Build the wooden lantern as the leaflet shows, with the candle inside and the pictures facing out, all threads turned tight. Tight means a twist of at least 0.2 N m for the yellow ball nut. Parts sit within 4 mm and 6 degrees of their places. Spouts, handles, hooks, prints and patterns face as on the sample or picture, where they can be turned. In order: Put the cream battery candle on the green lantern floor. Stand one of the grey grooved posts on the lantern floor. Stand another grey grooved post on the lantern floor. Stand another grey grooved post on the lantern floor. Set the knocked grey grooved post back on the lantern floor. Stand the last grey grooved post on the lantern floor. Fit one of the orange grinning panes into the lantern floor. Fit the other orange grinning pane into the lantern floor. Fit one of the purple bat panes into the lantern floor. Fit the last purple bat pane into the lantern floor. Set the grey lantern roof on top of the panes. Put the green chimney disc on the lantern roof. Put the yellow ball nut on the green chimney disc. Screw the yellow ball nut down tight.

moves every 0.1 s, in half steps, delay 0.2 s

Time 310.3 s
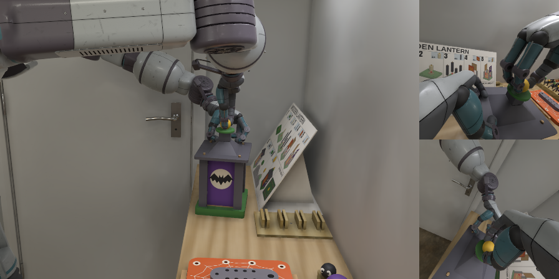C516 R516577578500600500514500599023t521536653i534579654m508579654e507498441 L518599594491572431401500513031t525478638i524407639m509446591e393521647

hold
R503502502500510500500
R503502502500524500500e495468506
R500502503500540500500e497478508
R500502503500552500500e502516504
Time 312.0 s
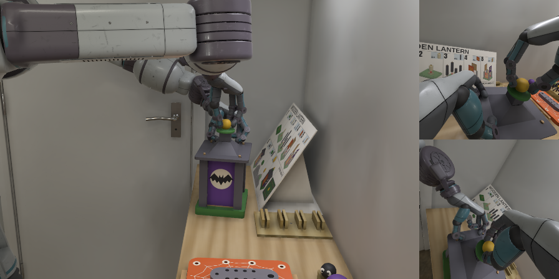C516 R516577578499600500583501556023t521536653i534579654m508579654e507504449 L518599594491572431401500513031t525478638i524407639m509446591e393521647

R500502503498566499500e483572560
R502504501498538499500e487556538
R503502500498514499500
hold
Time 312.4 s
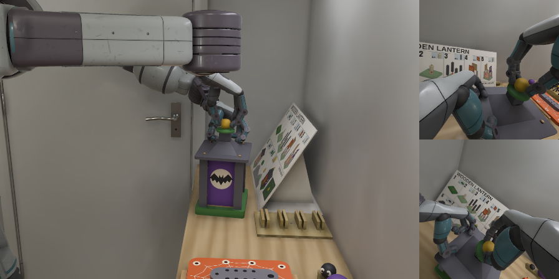C516 R516577579499600501600501502023t520536653i534579654m508579654e503514463 L518599595491572431401500513031t525478638i524406639m509446591e393521647

hold
R500502503498514499500
R500502503498534499500
R502502504500564500500
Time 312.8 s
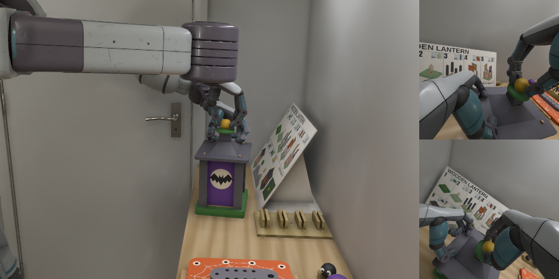C516 R516577579500600500600500500023t520536653i534579654m508579654e502515464 L518599594491572431401500513031t525478638i524407639m509446591e393521647

R502502504500588500500e464508585
R502500504498584499500e463488582
R500500503497562500500e470480563
R502500501497534500500
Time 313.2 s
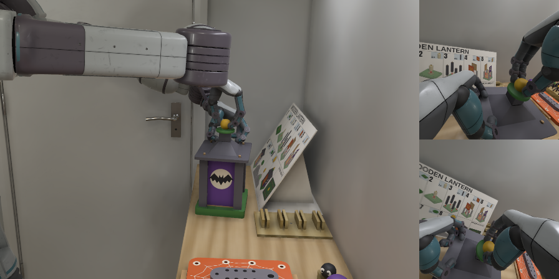C516 R516577579499600501591501459023t520536653i534579654m508580654e498517475 L518599594491572431401500513031t525478638i524407639m509446591e393521647

hold
hold
hold
R502500501500500500500t506519495i498492498m500489496
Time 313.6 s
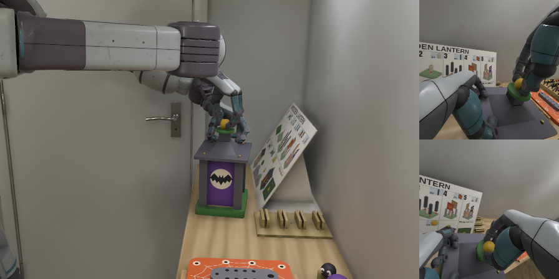C516 R516577579499600499576500435022t518537653i534578654m508580655e494515484 L518599594490572431401500513031t525478638i525407639m509446591e393521647

R500500500500496500500t502507499i499497500m500496499
R501500498500492500500t500499500i500501500m499500500
R501502498500488500500m500501500
R500502500500476500500i500501499e513486480
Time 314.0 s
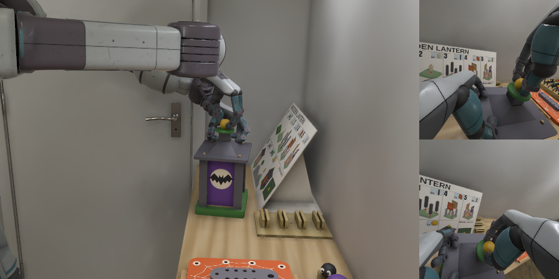C516 R516577579500600499577500437024t518535653i534579654m509581655e494515483 L518599594490572431401500514031t525478638i525407639m509446591e393521647

R500502500500462500500t500500499i500501500m500501500
R501500498500442500500t500498500i500503500m500503500
R501500498502424501500t501493500i500507500m500507499
R501500498502414501500t502493500i499508500m501507499e534506411
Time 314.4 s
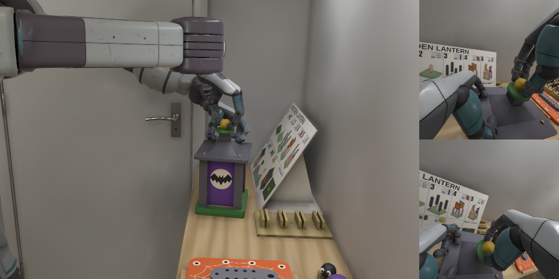C516 R515577579500600499589499455028t518534653i534581654m508582655e498512476 L518599594490572431401500513031t525478638i525407639m509446591e393521647

R502500497502410501500t503496501i499504501m501503500
R502500497502410501500
R503500500502412501500m500499500
R502500501500412503500e520502417
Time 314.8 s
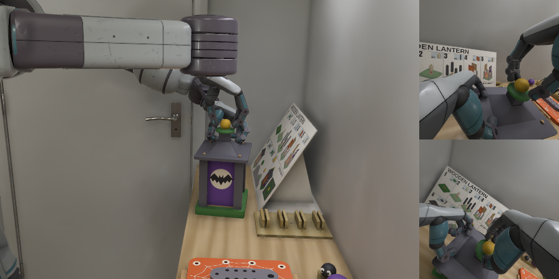C516 R515577579500600499600500508041t520527653i534588654m509589654e503512462 L518599594490572431401500513031t525478638i524407639m509446591e393521647

R503500500502412504500
R503500500503424502500e511504438
R503502500503444502500
R502500501503468502500
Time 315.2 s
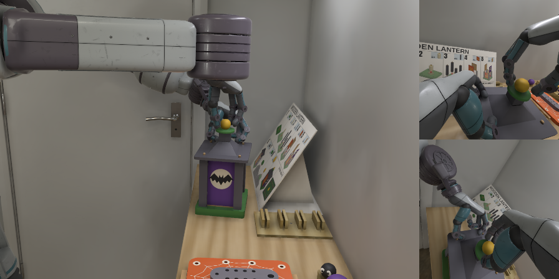C516 R515576578501600498575501567040t521528654i534588655m509588654e507512446 L518599594490572431401500513031t525478638i524407639m509446591e393521647

hold
hold
hold
Rt500503500i500497500m500498500
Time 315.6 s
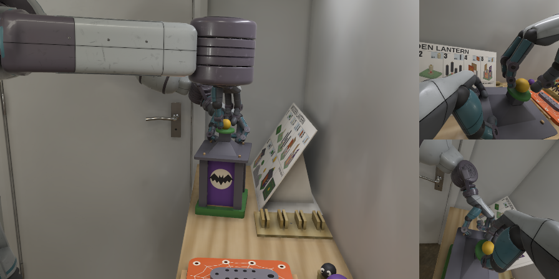C516 R516576578500600500554500584040t521528654i534588655m509588654e508513440 L518599594490572431401500513031t525478638i524407639m509446591e393521647

Rt500506500i500494500m500495500
Rt500506500i500494500
Rt500506500i500494500m500495500
Rt500505500i500494500m500495500
Rt500500499i500499499m500495500
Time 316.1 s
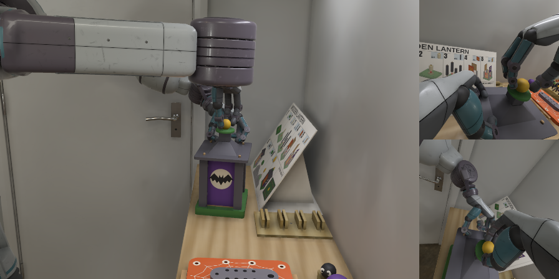C516 R516576578500600500554500584031t521533654i534583655m509584654e508513440 L518599594490572431401500513031t525478638i524407639m509446591e393521647

Rt501507498i499496499m500498499
R502502501t502518495i499491497m499494497
Rt503526492i498487496m499490495
Rt502521494i499489497m500492497
Rm500492497
Rt502521494
Rt502523493i498488496m499491496
Rt502525492i498487496m499490496
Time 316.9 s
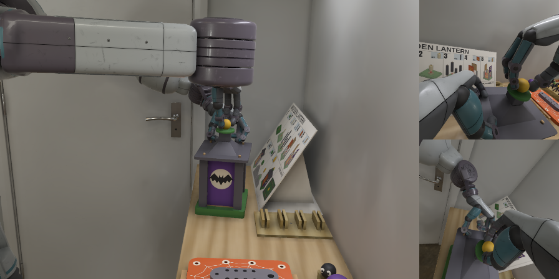C516 R516576578500600500554500584024t521536653i534580655m509581654e508513440 L518599594491572431401500513031t525478638i524407639m509446591e393521647

Rt503528491i498485496m499488496
R502500501500502500500m500489496
R502500501500514500500
R500502503500524500500i497486495
R500502503498528499500
R500502503498532499500
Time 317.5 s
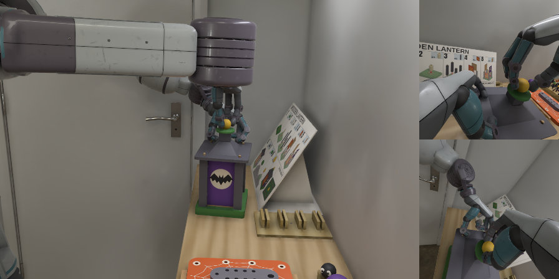C516 R516576578500600500560500580023t521536653i535579655m509580654e508513441 L518599594491572431401500513031t525478638i524407639m509446591e393521647

R502502501500540500500e496492529
R502502501500544500500
R502502501498530499500t510527491m499488495
hold
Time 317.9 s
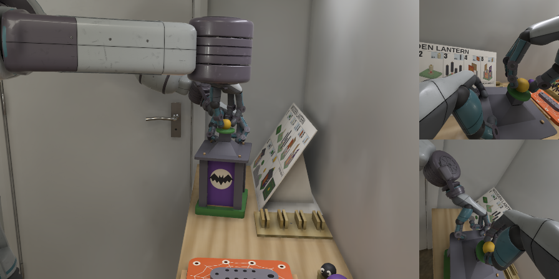C516 R515576579500600501578500562022t516537653i534578654m509581654e507513445 L518599594491572431401500513031t525478638i524406639m509446591e393521647

hold
R504502501499514502500t512527491
R503502502499530502500
R502502504500544500500t513527491e492496541
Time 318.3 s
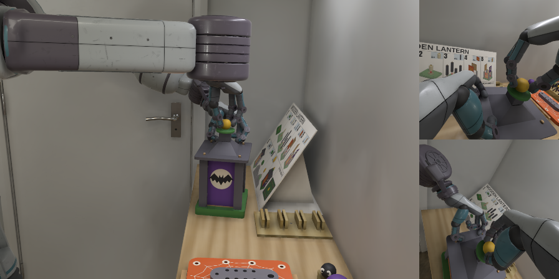C516 R515576579500600500584500554022t516537652i534577654m509581654e507512448 L518599594491572431401500513031t525477638i524406639m509446591e393521647

R503502502500550500500
R503502502498534499500
Rt514527491m499487495
hold
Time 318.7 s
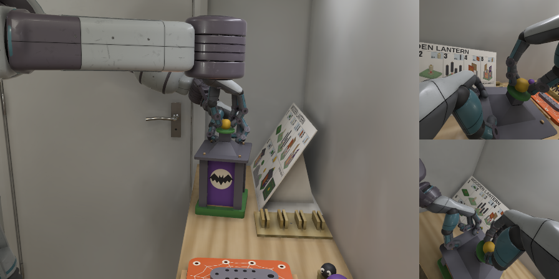C516 R515576579500600501596500528022t516537652i534577654m509581654e505512455 L518599594491572431401500513031t525477638i524406639m509446591e393521647

hold
R504502501500516500500t516532488i497485495m500485494e495518514
R503502502500532500500t516533488
R503502502499546502500i496484495m500484494
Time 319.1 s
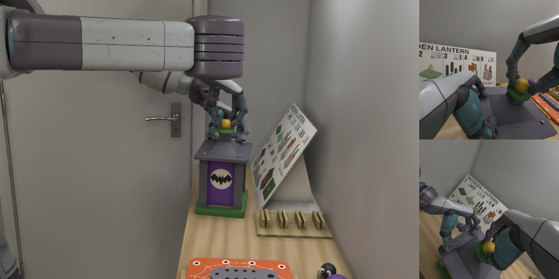C516 R515576579500600500598500522021t516537652i534577654m508581654e504513458 L518599594490572431401500513031t524477638i524406639m509446591e393521647

R503502502499552502500t517534487
R503502502498538499500
Rt518534487m499484493
hold
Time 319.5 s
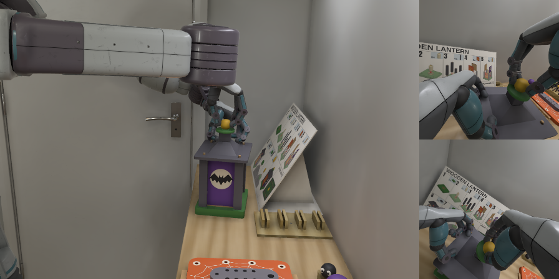C516 R515576579499600500600501494021t516537652i534576654m509581654e502516464 L518599594490572431401500513031t524477638i524406639m509446591e393521647

hold
Rt510518495i498492497m499492497 L498506499
Rt499500500i500499500m500499500 L498502499
R503500500t500499500i500501500m500501500 L498500499
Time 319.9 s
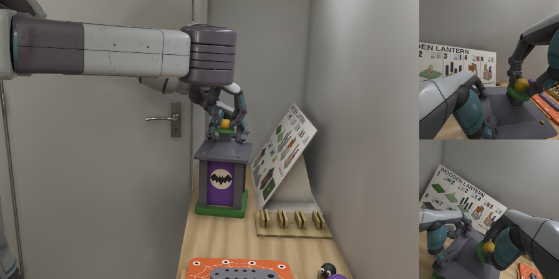C516 R515576579500600500600500492021t516537652i534576654m509581654e501516467 L518599594490572431401500513031t524477638i524406639m509446591e393521647

L500496500
Rt502501500i500501500m500501500 L500474503504500501500
R500498500t502500500i500501500m500501500 L503450512511500498500t500501500i500499500m500500502
R499478502t502496500i500506500m500505500 L506450545518500496500
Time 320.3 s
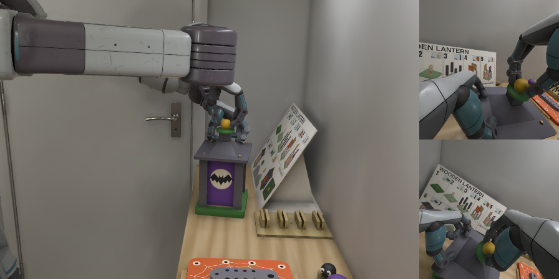C516 R516576579500600500600500491025t514534653i535578654m509582654e501516467 L518598594490572431401499513032t524478638i524405640m509446591e392521647

R497456498t505492500i500512500m500509500e502472497 L510466573524500495500e493474502
R498438483t505490500i499513500m500511500e507462480 L512478574522500497500e499478502
R495434466t504490500i499512500m500511500e512460467 L508484556517502498500e500486500
R494448461500498500500t502492500i499508500m500509500e513454462 L504492531510502500500
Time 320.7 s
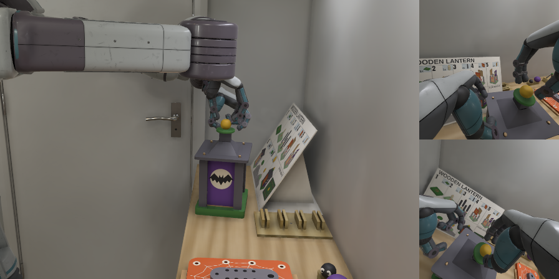C516 R516570579500600500600500491039t518529653i535587654m509589654e502514467 L520589605493581442401501513033t524479638i524404640m509446593e390516648

R496466465i500505500m500505500e510448467 L502496511
R498480479m500501500e503462480 L502498501503500500500
R499492492m500498500e500484490
Re501498498 L499506502
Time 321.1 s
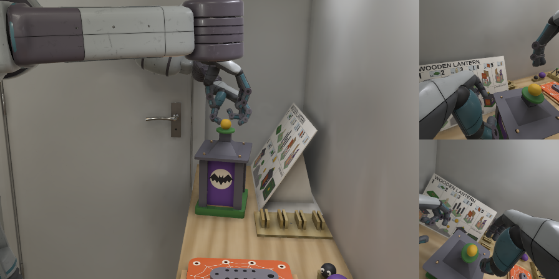C516 R515559571501600500600499492058t521520653i534597654m509599654e504504460 L521587611492585447401500514033t524479638i524404640m509446593e390514648

R499502502499500502500
R502500501
hold
hold
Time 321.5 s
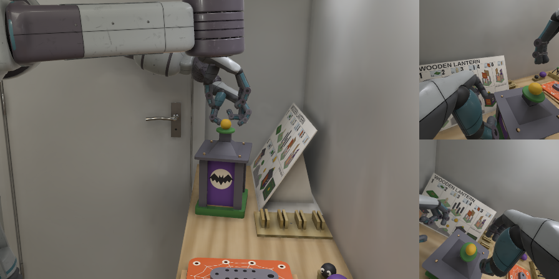C516 R514559571500600500600500492058t521519653i534597654m509597654e504502459 L521588612493585448401500514033t524479638i524404640m509446593e390514648

hold
hold
hold
hold
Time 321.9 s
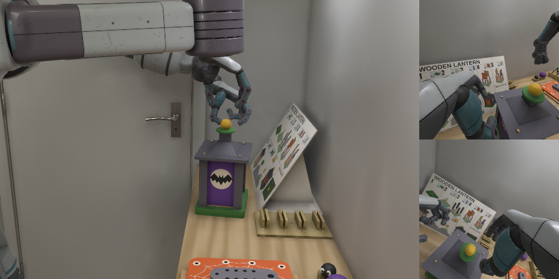C516 R515559571500600500600500492058t521519653i534597654m509597654e504502459 L521588612493585448401500514033t524479638i524404640m509446593e390514648

hold
R498500499
hold
hold
R500500500
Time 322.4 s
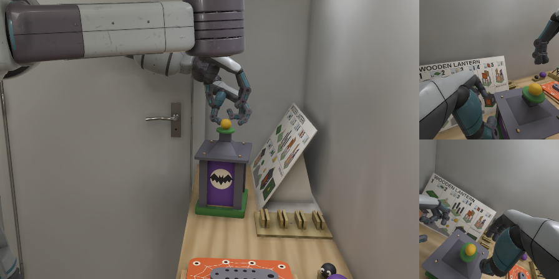C516 R514559571500600500600500492058t521519653i534597654m509597654e504502459 L521588612493585448401500514033t524479638i524404640m509446593e390514648

hold
hold
hold
hold
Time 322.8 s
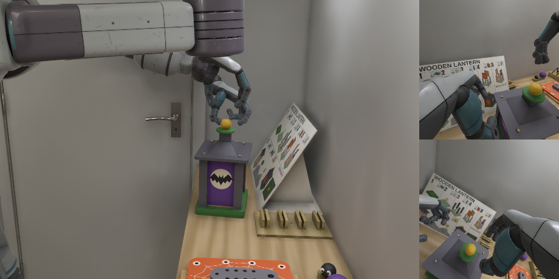C516 R514559571500600500600500492058t521519653i534597654m509597654e504502459 L521588612493585448401500514033t524479638i524404640m509446593e390514648

hold
hold
hold
hold
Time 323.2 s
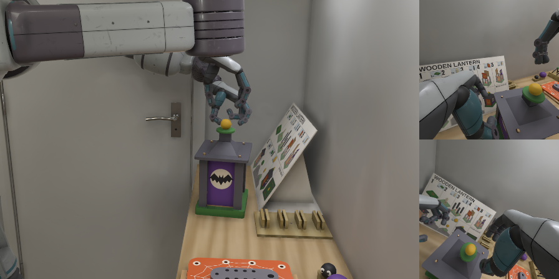C516 R514559571500600500600500492058t521519653i534597654m509597654e504501459 L521588612493585448401500514033t524479638i524404640m509446593e390514648

done
